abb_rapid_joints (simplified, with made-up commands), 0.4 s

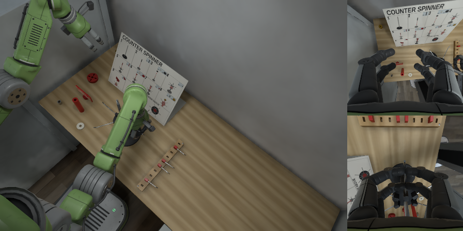R joints -11 -9 64 54 113 154 -49, 483 -129 1007, -10 -5 -99, -99 12 9, 0, tips 19 -7 130, 18 7 130, -18 7 130, -18 -7 130. L joints 0 12 80 38 129 144 -159, 624 178 1236, 33 -9 -94, -26 -97 0, 44, tips 18 30 147, 18 -30 146, -18 -30 146, -18 30 146. Torso joints 839. Base. Camera 224 -389 1938, 40 17 -90, 54 -84 8
T_ROB_R: MoveAbsJ [-10.6,-8.9,64.0,53.9,112.9,154.0,-48.5], v10, fine, tool0;
T_ROB_R: g_MoveTo 0.0;
T_ROB_R: Set_thumb [18.7,-7.4,129.7];
T_ROB_R: Set_index [18.4,6.9,130.0];
T_ROB_R: Set_middle [-18.4,7.1,130.0];
T_ROB_R: Set_ring [-18.4,-7.0,130.2];
T_ROB_L: MoveAbsJ [0.3,12.2,80.1,38.1,128.6,143.9,-159.2], v10, fine, tool0;
T_ROB_L: g_MoveTo 44.0;
T_ROB_L: Set_thumb [18.4,30.3,146.8];
T_ROB_L: Set_index [18.4,-29.7,146.2];
T_ROB_L: Set_middle [-18.4,-29.6,146.5];
T_ROB_L: Set_ring [-18.4,29.8,146.5];
Set_torso [838.7];
Set_base [0.0,0.0,0.0];

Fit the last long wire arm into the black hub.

T_ROB_R: MoveAbsJ [-10.8,-7.4,62.3,52.9,115.0,152.8,-47.2], v20, fine, tool0;
T_ROB_R: g_MoveTo 0.4;
T_ROB_R: Set_thumb [18.9,-0.4,124.7];
T_ROB_R: Set_index [18.4,-5.1,121.9];
T_ROB_R: Set_middle [-18.4,-3.9,123.0];
T_ROB_R: Set_ring [-18.4,4.0,123.1];
T_ROB_L: MoveAbsJ [0.3,12.0,79.5,38.8,128.7,143.8,-159.2], v10, fine, tool0;
T_ROB_L: g_MoveTo 44.5;
T_ROB_L: Set_thumb [18.4,30.4,146.2];
T_ROB_L: Set_index [18.4,-30.1,146.3];
T_ROB_L: Set_middle [-18.4,-29.9,146.5];
T_ROB_L: Set_ring [-18.4,29.6,146.5];
Set_torso [841.1];
Set_base [0.1,-0.1,0.0];
